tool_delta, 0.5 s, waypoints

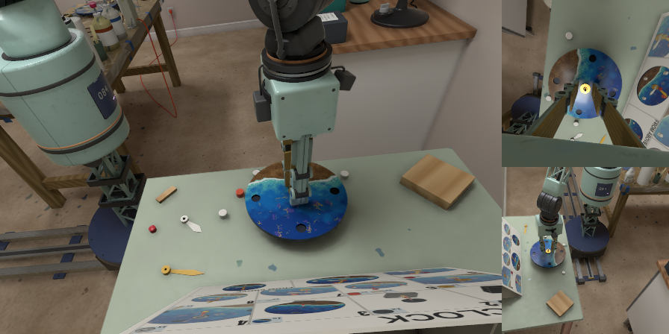R 42 418 364, 0 100 0, 13 0 -99, 36. Camera 493, -7 70 71, 99 11 0

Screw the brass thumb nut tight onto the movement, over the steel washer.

R500500500500500403500
